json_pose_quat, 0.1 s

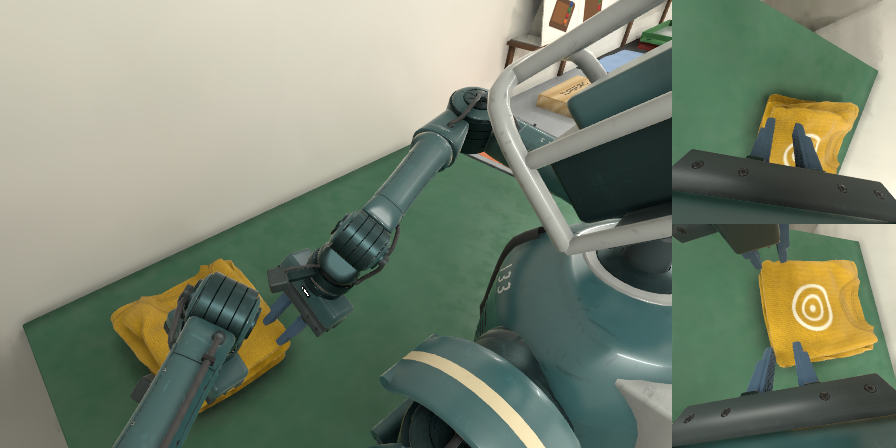R 372 197 100, 38 42 -82, 91 1 42, 25. L 377 332 103, 43 15 -89, 90 0 43, 25. Base. Camera -24 410 638, 61 -50 -62, -65 -76 -1
{"right": {"position": [0.372, 0.197, 0.100], "rotation": [0.000, -0.639, -0.709, -0.299], "gripper": 0.025}, "left": {"position": [0.377, 0.332, 0.103], "rotation": [0.103, 0.677, 0.698, 0.208], "gripper": 0.025}, "base": [0.000, 0.000, 0.000]}

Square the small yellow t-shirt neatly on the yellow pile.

{"right": {"position": [0.372, 0.197, 0.101], "rotation": [0.001, -0.640, -0.710, -0.295], "gripper": 0.035}, "left": {"position": [0.377, 0.332, 0.102], "gripper": 0.035}}
